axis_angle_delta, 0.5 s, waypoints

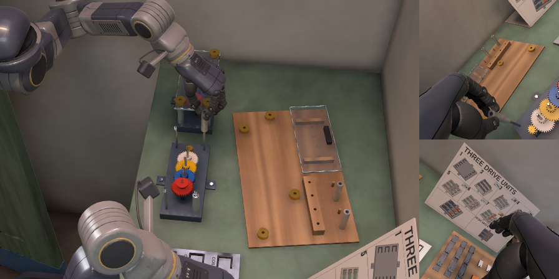R 491 -240 305, 0 0 -100, 100 0 0, 96, tips 15 -12 123, 21 106 124, 4 106 125, -13 107 122, -28 104 102. L 443 282 152, 2 -2 -100, -96 27 -2, 4, tips 14 -35 124, 24 -54 126, 6 -55 125, -10 -43 56, -22 -42 51. Base. Camera 523 -634 1166, -5 64 -77, 100 9 1

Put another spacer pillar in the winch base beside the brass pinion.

right position: 0.0 0.0 0.0; rotation: 0.20 -0.97 -0.10 0.1
left position: -0.1 0.0 -5.5; gripper: 0.0; thumb: 0.1 -1.1 -0.3; index: -0.2 0.6 -0.3; middle: 0.0 0.5 -0.2; ring: -0.1 0.0 0.0; little: 0.1 0.1 0.1
base: 0.0 0.0 0.0
